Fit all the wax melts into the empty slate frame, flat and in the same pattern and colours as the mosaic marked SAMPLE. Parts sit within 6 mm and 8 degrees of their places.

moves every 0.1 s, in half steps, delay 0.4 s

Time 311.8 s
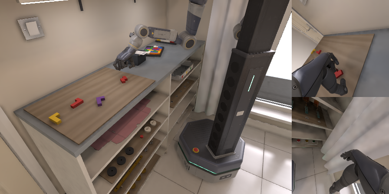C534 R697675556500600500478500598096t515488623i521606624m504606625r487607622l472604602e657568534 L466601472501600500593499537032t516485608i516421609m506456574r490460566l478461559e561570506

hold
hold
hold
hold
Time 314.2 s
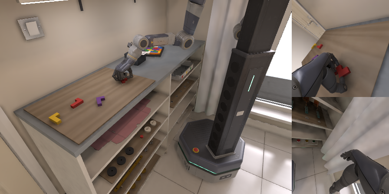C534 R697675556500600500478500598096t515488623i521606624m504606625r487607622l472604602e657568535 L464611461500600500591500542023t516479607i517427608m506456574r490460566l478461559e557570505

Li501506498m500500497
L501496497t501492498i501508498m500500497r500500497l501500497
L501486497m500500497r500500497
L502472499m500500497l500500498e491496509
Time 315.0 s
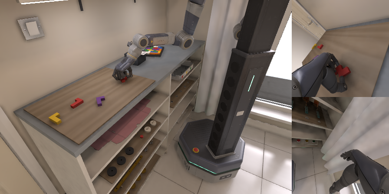C534 R697675556500600500478500598096t515488623i521606624m504606625r487607622l472604602e657568535 L464609461500600500591500542021t517478606i517429607m506456569r490460561l479461555e557569505

L502498499m500500497r500499498l500499498
hold
hold
Lm500499499r500499499l500499499
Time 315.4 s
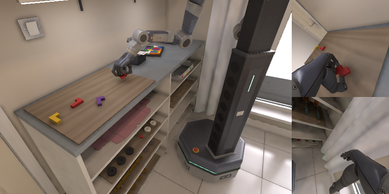C534 R697675556500600500478500598096t515488623i521606624m504606625r487607622l472604602e657568534 L464604461500600500591500542021t517478606i517429607m506456565r490460558l479460553e555569507

L504500498
hold
Lr499498499
hold
hold
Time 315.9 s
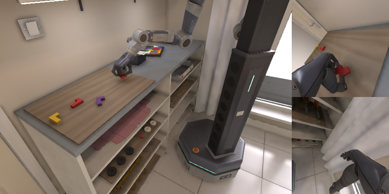C534 R697675556500600500478500598096t515488623i521606624m504606625r487607622l472604602e657568534 L464604461500600500591500542021t517478606i517429607m506455563r490459557l478459551e555569507

L503492514
L501486533500504500500
L499484554500508500500
L500482573500508500500
L502480590502510499500
L501476602502512499500
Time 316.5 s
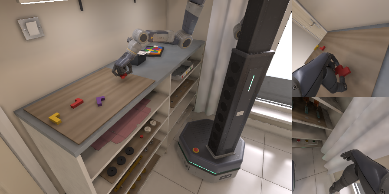C534 R697675556500600500478500598096t515488623i521606624m504606625r487607622l472604602e657568534 L465604462500600500591500542022t517478606i517429607m506455562r490457556l478458551e556569507

L502470604502512499500
L505462602500514500500
L506458599500514500500
L508460598502512499500
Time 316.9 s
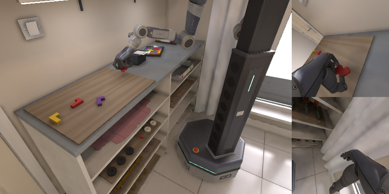C534 R697675556500600500478500598096t515488623i521606624m504606625r487607622l472604602e657568534 L464600478500600500593500536022t517478606i517429607m506455562r490457556l478458551e561570508

L511468601502512499500
L513476605502514499500
L518488605502514499500
L524496604500514500500
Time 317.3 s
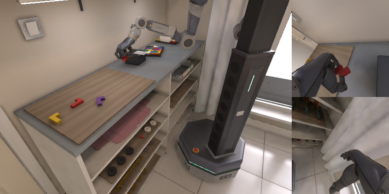C534 R697675556500600500478500598096t515488623i521606624m504606625r487607622l472604602e657568534 L465592502500600500597500526022t517478606i517429607m506455562r490457556l478458551e562569510

L528500604500514500500
L532498602502514499500
L536498602501514497500
L542500600501516497500
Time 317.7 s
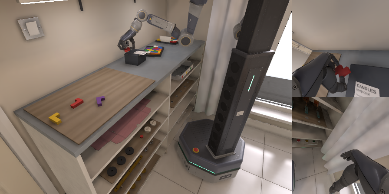C534 R697675556500600500478500598096t515488623i521606624m504606625r487607622l472604602e657568534 L467587525501600501599499516022t517478606i517429607m506455562r490457556l478458551e563568515

L547502597502516499500
L550508594502514499500
L553520590500514500500
L555530586500514500500
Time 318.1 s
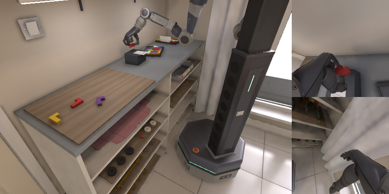C534 R697675556500600500478500598096t515488623i521606624m504606625r487607622l472604602e657568534 L474587549501600500600499506022t517478606i517429607m506455562r490457556l478458551e564567519

L555538582502514499500
L557540581502514499500
L561536579502514499500e518492518
L562530577502512499500
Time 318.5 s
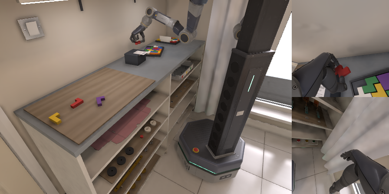C534 R697675556500600500478500598096t515488623i521606624m504606625r487607622l472604602e657568534 L485590571502600500600498494022t517478606i517429607m506455562r490457556l478458551e567566522

L558524570502510499500
L548518557501510502500
L535514541501508502500
L523510524502504499500
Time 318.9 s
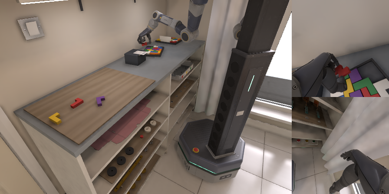C534 R697675556500600500478500598096t515488623i521606624m504606625r487607622l472604602e657568534 L498599590503600500599498483022t517478606i517429607m506455562r490457556l478458551e570565525

L510504511502502499500
hold
hold
hold
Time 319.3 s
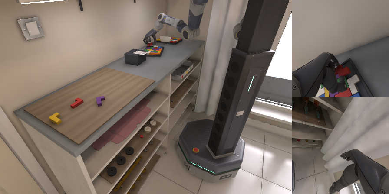C534 R697675556500600500478500598096t515488623i521606624m504606625r487607622l472604602e657568534 L508604603502600500597498476022t517478606i517429607m506455562r490457556l478458551e572563528

hold
hold
L498498496
hold
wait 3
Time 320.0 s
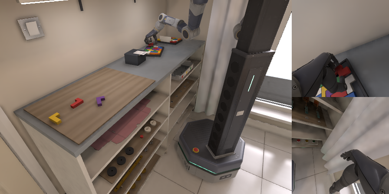C534 R697675556500600500478500598096t515488623i521606624m504606625r487607622l472604602e657568534 L510604605502600501597498475022t517478606i517429607m506455562r490457556l478458551e572563529

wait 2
L499502498
L499506498
L501506497
L501506497
L501508497
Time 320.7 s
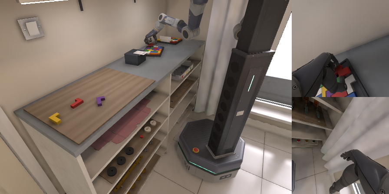C534 R697675556500600500478500598096t515488623i521606624m504606625r487607622l472604602e657568534 L509604605502600501597498475022t517478606i517429607m506455562r490457556l478458551e572563529

L501508497
L501506497
L502504495
L504502494
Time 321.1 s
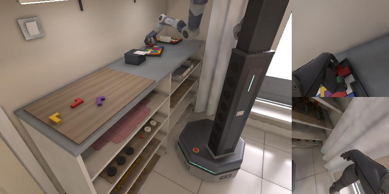C534 R697675556500600500478500598096t515488623i521606624m504606625r487607622l472604602e657568534 L509606605502600501597498475022t517478606i517429607m506455562r490457556l478458551e572563529

L504500494
hold
L501500497
hold
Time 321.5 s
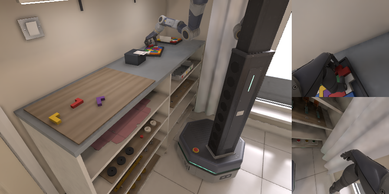C534 R697675556500600500478500598096t515488623i521606624m504606625r487607622l472604602e657568534 L509608604502600501597498475022t517478606i517429607m506455562r490457556l478458551e572563528

hold
Lt499493498
hold
hold
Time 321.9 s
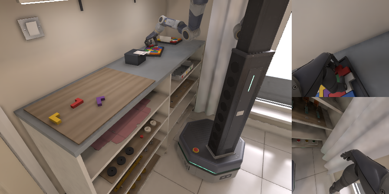C534 R697675556500600500478500598096t515488623i521606624m504606625r487607622l472604602e657568534 L510608604502600501597498475022t517478606i517429607m506455562r490457556l478458551e572564527

hold
hold
Lt500497499i501504499
Lt500501500i500500501
Lt500502500i500498500
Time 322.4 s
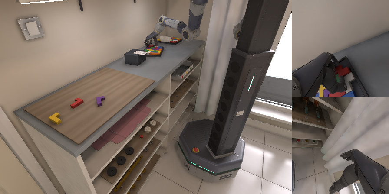C534 R697675556500600500478500598096t515488623i521606624m504606625r487607622l472604602e657568534 L510608604502600501597498475022t516478607i517429608m506455562r490457556l478458551e572564527

Lt500503500i500497500
Lt498504500i499496499
Lt499504500i499495499m500501503r500502502l500501502
Lt500503500m500502507r500501504l500501503
Li500498500m500501508r501503504l501502506
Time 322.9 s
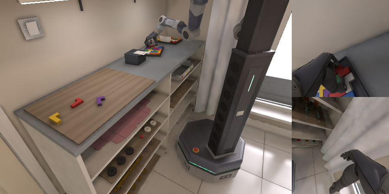C534 R697675556500600500478500598096t515488623i521606624m504606625r487607622l472604602e657568534 L510608604502600501597498475024t516480607i517427608m506455562r490457556l478458551e572564527

Lm500501507r500501506l501501504
Lm500500505r500501503l500500503
Lr500500502l500500502
Lr500500502
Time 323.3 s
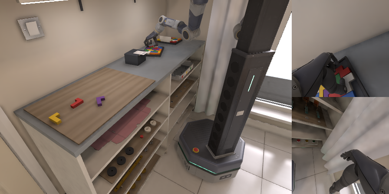C534 R697675556500600500478500598096t515488623i521606624m504606625r487607622l472604602e657568534 L510608604502600501597498475030t515484607i516422607m506457567r490458559l478459553e572564527

hold
L499488498m500500501r500500502l501500501
L501470497r500500502
L502454499l500500501
L502444499l500501501
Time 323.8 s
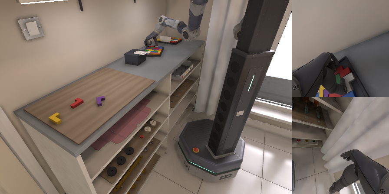C534 R697675556500600500478500598096t515488623i521606624m504606625r487607622l472604602e657568534 L510608604502600501597498475030t516484607i516422607m506457573r490460563l478460557e572564527

L499438498
L499438498497500499500
L501444497
L501452497500500500500
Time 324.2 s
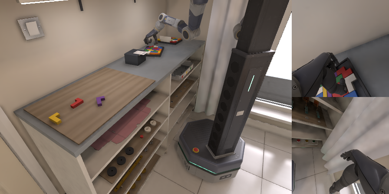C534 R697675556500600500478500598096t515488623i521606624m504606625r487607622l472604602e657568534 L510602604502600501597498475030t516484607i516422607m506457574r490460566l479460559e573563528

L501468497
hold
hold
L499500498
